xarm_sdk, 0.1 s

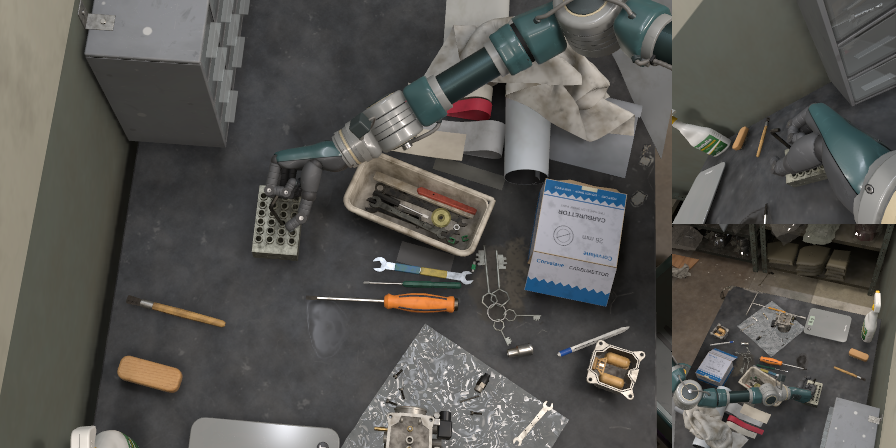R 610 -594 98, 85 40 -35, 41 -91 -6, 5, tips 15 21 124, 21 42 64, 5 40 64, -10 38 58, -21 38 54. Camera 851 -116 1602, -19 -26 -95, -77 64 -2
arm.set_servo_cartesian([610.1, -593.7, 98.0, -170.5, -69.5, 15.2])
arm.set_gripper_position(48)
arm.move_thumb(15.5, 20.7, 124.0)
arm.move_index(20.7, 41.8, 63.6)
arm.move_middle(5.0, 40.4, 64.0)
arm.move_ring(-9.6, 37.9, 58.3)
arm.move_little(-21.3, 37.7, 54.2)

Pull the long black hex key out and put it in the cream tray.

arm.set_servo_cartesian([622.1, -588.6, 97.6, -170.5, -69.5, 15.0])
arm.set_gripper_position(50)
arm.move_thumb(15.5, 20.8, 124.0)
arm.move_index(20.9, 41.9, 63.4)
arm.move_middle(5.0, 40.5, 64.0)
arm.move_ring(-9.5, 37.5, 58.8)
arm.move_little(-21.1, 37.7, 54.2)
